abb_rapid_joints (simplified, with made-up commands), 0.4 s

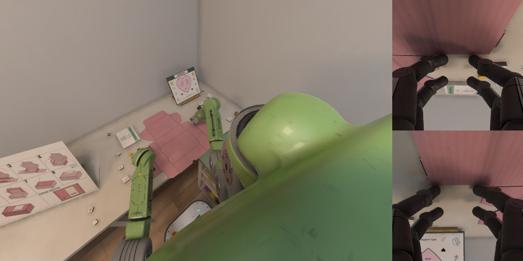R joints 37 0 33 73 47 -99 -95, 540 -456 24, 48 -1 -88, 1 100 0, 44, tips 19 -31 147, 18 29 147, -18 30 146, -18 -30 146. L joints -36 -13 43 72 4 -86 -28, 541 -33 25, 60 -1 -80, 1 100 0, 27, tips 19 22 146, 18 -21 146, -18 -22 147, -18 22 147. Torso joints 743. Base. Head -41 54. Camera 86 -49 740, 44 -38 -81, -66 -75 0
T_ROB_R: MoveAbsJ [37.2,0.1,32.7,72.6,46.9,-98.7,-95.1], v10, fine, tool0;
T_ROB_R: g_MoveTo 44.1;
T_ROB_R: Set_thumb [18.8,-30.9,146.7];
T_ROB_R: Set_index [18.4,29.2,146.5];
T_ROB_R: Set_middle [-18.4,30.4,146.5];
T_ROB_R: Set_ring [-18.4,-30.4,146.5];
T_ROB_L: MoveAbsJ [-36.3,-12.5,42.8,72.0,3.6,-86.0,-28.1], v10, fine, tool0;
T_ROB_L: g_MoveTo 27.4;
T_ROB_L: Set_thumb [18.6,22.3,146.4];
T_ROB_L: Set_index [18.4,-21.1,146.3];
T_ROB_L: Set_middle [-18.4,-22.1,146.5];
T_ROB_L: Set_ring [-18.4,22.4,147.0];
Set_torso [743.0];
Set_base [0.0,0.0,0.0];
Set_head [-41.3,54.5];

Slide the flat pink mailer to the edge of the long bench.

T_ROB_R: MoveAbsJ [38.2,-2.9,33.3,74.8,47.4,-99.6,-95.9], v60, fine, tool0;
T_ROB_R: g_MoveTo 49.2;
T_ROB_R: Set_thumb [19.1,-31.3,146.7];
T_ROB_R: Set_index [18.4,34.2,148.1];
T_ROB_R: Set_middle [-18.4,30.9,146.9];
T_ROB_R: Set_ring [-18.4,-30.9,146.9];
T_ROB_L: MoveAbsJ [-37.7,-15.5,43.7,74.1,3.3,-87.6,-25.9], v60, fine, tool0;
T_ROB_L: g_MoveTo 29.6;
T_ROB_L: Set_thumb [19.0,22.9,146.6];
T_ROB_L: Set_index [18.4,-23.1,147.3];
T_ROB_L: Set_middle [-18.4,-21.9,147.0];
T_ROB_L: Set_ring [-18.4,22.3,147.0];
